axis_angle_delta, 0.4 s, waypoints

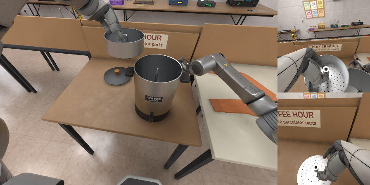R 756 -106 61, 9 54 -84, 98 -18 0, 30, tips 13 19 134, 17 83 136, 7 47 80, -11 43 71. L 560 134 357, 15 -45 -88, -95 -31 0, 7, tips 16 -33 134, 17 -65 136, 7 -49 67, -11 -47 60. Camera 135 12 538, 67 10 -73, 15 -99 0

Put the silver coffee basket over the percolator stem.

right position: 0.0 0.0 0.0; gripper: 3.1; thumb: 0.0 -0.1 0.0; middle: 0.0 0.1 -0.1; ring: 0.0 0.0 0.0
left position: -2.1 -11.4 -0.5; rotation: -0.04 -0.05 -1.00 6.7; gripper: 0.0; thumb: 0.1 -2.0 -0.6; index: 0.3 2.0 -0.7; middle: 0.0 0.1 0.1; ring: 0.0 0.0 0.0
